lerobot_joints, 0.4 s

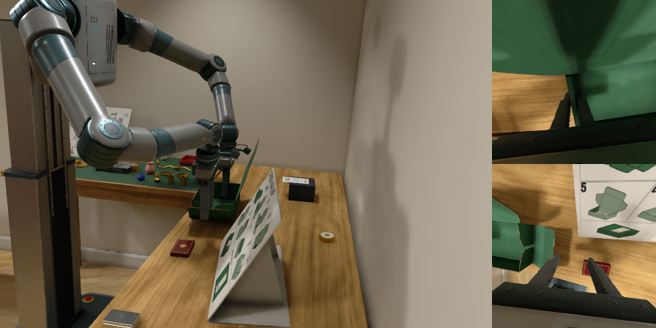R joints 41 28 -68 99 52 -85 59, 519 -93 114, -1 14 -99, 5 -99 -14, 70. L joints 67 44 -121 94 63 -47 69, 494 319 28, 0 1 -100, 6 -100 -1, 16. Torso joints 915. Base. Camera 821 -1318 610, -14 95 -26, 98 16 6
{"right_j1.pos": 41.4, "right_j2.pos": 28.2, "right_j3.pos": -68.0, "right_j4.pos": 99.4, "right_j5.pos": 52.3, "right_j6.pos": -84.7, "right_j7.pos": 58.8, "right_grip.pos": 55, "left_j1.pos": 67.4, "left_j2.pos": 44.2, "left_j3.pos": -121.0, "left_j4.pos": 94.1, "left_j5.pos": 63.3, "left_j6.pos": -47.2, "left_j7.pos": 68.8, "left_grip.pos": 13, "t1.pos": 915.5, "forward.pos": 0.0, "left.pos": 0.0, "turn_left.pos": 0.0}

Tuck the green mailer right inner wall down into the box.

{"right_j1.pos": 40.6, "right_j2.pos": 30.1, "right_j3.pos": -67.7, "right_j4.pos": 99.1, "right_j5.pos": 52.4, "right_j6.pos": -83.2, "right_j7.pos": 57.0, "right_grip.pos": 55, "left_j1.pos": 67.4, "left_j2.pos": 44.2, "left_j3.pos": -121.0, "left_j4.pos": 94.0, "left_j5.pos": 63.3, "left_j6.pos": -47.2, "left_j7.pos": 68.8, "left_grip.pos": 13, "t1.pos": 915.5, "forward.pos": 0.0, "left.pos": 0.0, "turn_left.pos": 0.0}
